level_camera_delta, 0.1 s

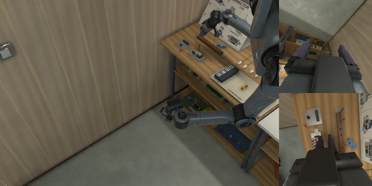R 365 1350 1646, -24 91 34, 81 0 58, 18. L 93 1360 946, -6 95 29, -84 -21 50, 94. Base. Camera 1496, -4 76 64, 100 6 0

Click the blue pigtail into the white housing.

R506501552500500500500 L500500500 B500500500
